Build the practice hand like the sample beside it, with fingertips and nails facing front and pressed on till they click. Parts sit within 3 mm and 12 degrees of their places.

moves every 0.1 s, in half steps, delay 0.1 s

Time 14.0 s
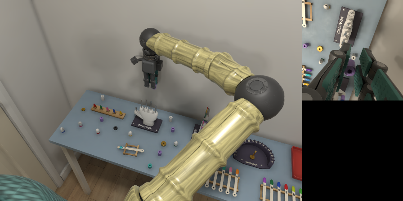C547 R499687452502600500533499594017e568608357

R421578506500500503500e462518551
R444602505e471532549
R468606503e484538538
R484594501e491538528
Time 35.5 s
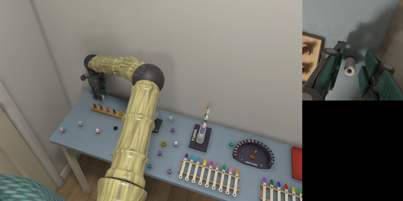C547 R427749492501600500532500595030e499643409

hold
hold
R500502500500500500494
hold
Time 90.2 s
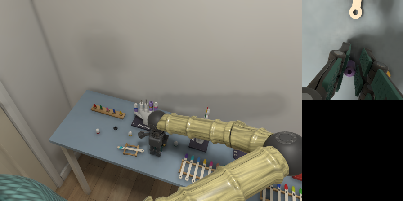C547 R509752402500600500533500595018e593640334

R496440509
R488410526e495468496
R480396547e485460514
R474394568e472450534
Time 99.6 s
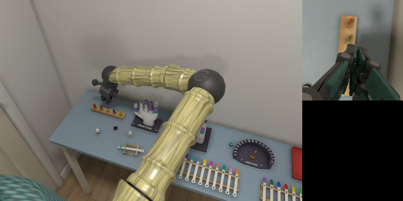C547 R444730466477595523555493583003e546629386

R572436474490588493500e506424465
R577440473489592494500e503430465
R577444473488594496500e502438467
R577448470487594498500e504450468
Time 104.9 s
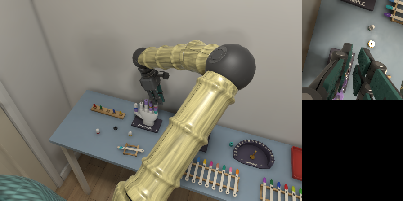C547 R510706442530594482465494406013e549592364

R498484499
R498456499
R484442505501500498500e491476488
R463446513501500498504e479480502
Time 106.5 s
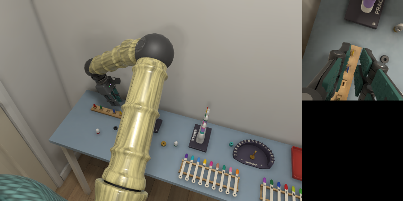C547 R455733462536593494469506405018e504605396

R495532504e493518510
R500512500e500506503
Re503500500
hold
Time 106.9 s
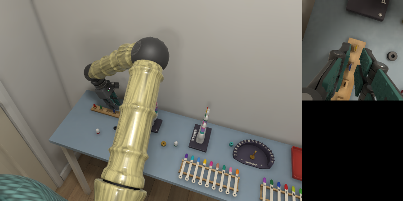C547 R454739463535593495469506405018e501610399

hold
R500506500
R497518500
R497526500
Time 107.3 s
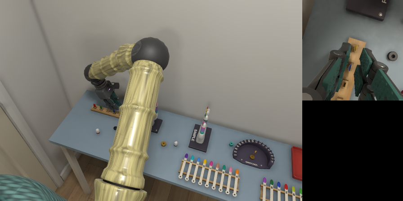C547 R454740463535593495469506405018e501611399

R500528500
R500522500
R500514500502500501488e503510502
R500506500e506508502
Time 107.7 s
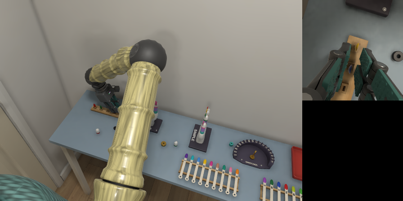C547 R454745463535593495469506405018e499613401

R501504498
hold
hold
hold
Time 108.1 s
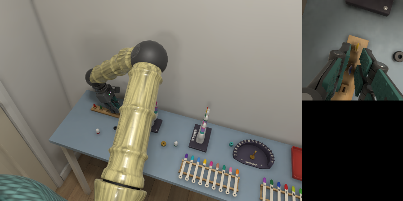C547 R454746463535594495469507405016e500614401

hold
hold
hold
R500472500500498500497
R501446498500490500500e512466484
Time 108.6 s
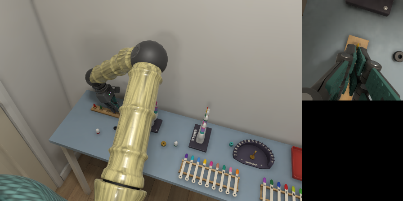C547 R454745463535594495469507405002e500614401

R510434497500462503500e536454472
R518440493501432506500e560452463
R522446494500416510500e579458457
R522454491499410512500e592470454
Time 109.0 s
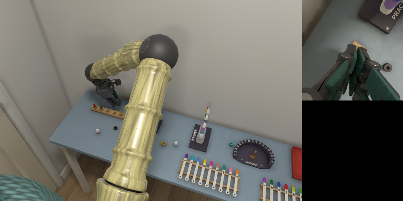C547 R456732462531595507504507400002e507605395

R522460491497408510500e597484453
R522462491496408509500e599498454
R522466491494410508500e598510456
R520468493494414505500e590520460
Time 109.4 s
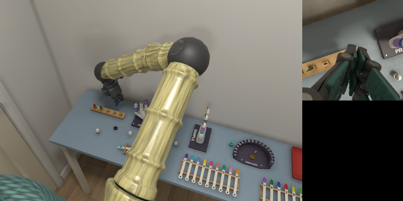C547 R461724460514597520565507424002e527601385

R520472493492416504500e585532463
R519474492492418504500e584546468
R520474490490420503500e573548472
R520476490490420500500e554540478
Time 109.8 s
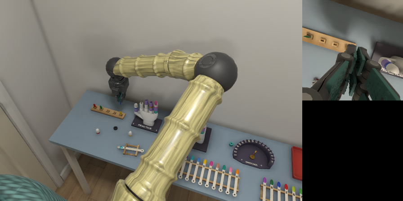C547 R465718458498598518597506476002e546608377

R519476492490418500500e540534483
R519478492491416498500e532530487
R520480490492416497500e523526492
R523480490491412496500e516526499
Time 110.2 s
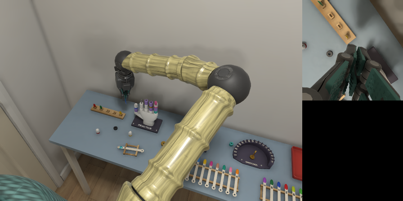C547 R470713456491599507593506535002e556615373

R523482490490410493500e509520502
R522488491493414492500e502514504
R517496490496420492500e498510506
R513512492496440495500e500514507
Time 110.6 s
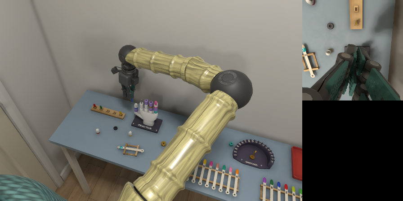C547 R475710454494600496555506584002e559620373

R508530496496462495500
R506538499500482497500
R500534500
R500520497
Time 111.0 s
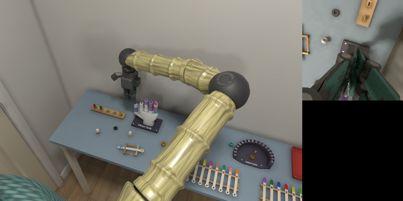C547 R477716453498600494532507594002e558622375

R498506499
hold
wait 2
R499502502
R500504503
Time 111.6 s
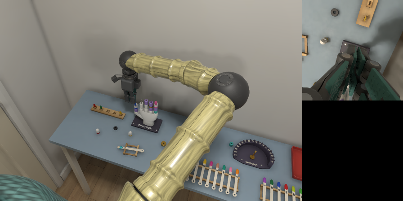C547 R476717453498600494533507594002e558623375

R500506503498500499500
R500504500
R497502500
R497502500502500501500
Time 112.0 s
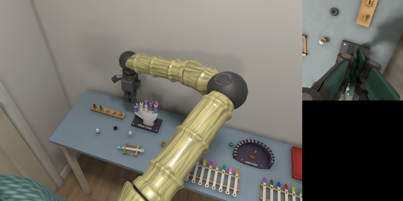C547 R477719454498600493533507594002e557624376

R497500500504500505500
R501498498504500511500
R504498498507500518500e539528474
R507498498508500523500
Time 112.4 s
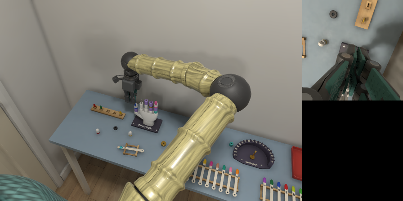C547 R477719454493600496532506594002e559625374

R508500496508500523500
R508500496508500523500
R508500496508500523500
R508500496507500520500
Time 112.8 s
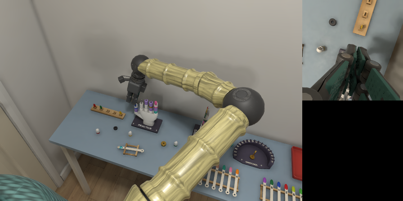C547 R478719453476597501531506595002e569631367

R505506496504500515500
R503510500503500510500
R500512500
R498516499
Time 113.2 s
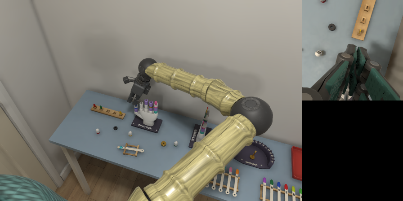C547 R479719453466594505530506595002e575635362

R497518500500500500500
hold
R499500502
R500500500
